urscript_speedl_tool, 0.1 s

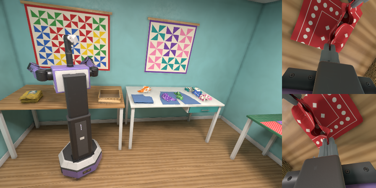R -875 780 1802, 16 97 -20, -95 21 25, 3. L -851 780 1679, 11 93 35, 84 -28 47, 3. Base. Camera 881, 4 39 92, 100 -9 0

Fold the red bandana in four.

speedl(in_tool([0.035, 0.082, 0.060, 0.03, -0.07, 0.28]), a=5) # right
rq_move(240) # right
speedl(in_tool([0.020, -0.097, 0.060, -0.13, -0.04, -0.38]), a=5) # left
rq_move(255) # left
set_base([0.000, 0.000, 0.00])
